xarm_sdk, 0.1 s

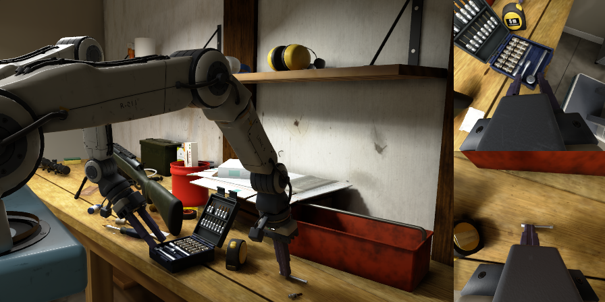R 874 -38 21, 29 6 -95, 18 -98 0, 0. L 680 236 48, 38 -57 -73, -83 -55 -1, 35. Camera 260 -639 426, 59 80 -15, 81 -59 1
right.set_servo_cartesian([873.7, -38.4, 20.9, -179.9, -17.3, 10.5])
right.set_gripper_position(0)
left.set_servo_cartesian([680.0, 236.3, 48.3, -179.6, -43.1, -56.7])
left.set_gripper_position(373)

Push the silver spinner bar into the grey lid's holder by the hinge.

right.set_servo_cartesian([873.8, -38.2, 33.7, -180.0, -17.1, 10.6])
left.set_servo_cartesian([677.2, 235.7, 37.4, -179.8, -41.6, -56.9])
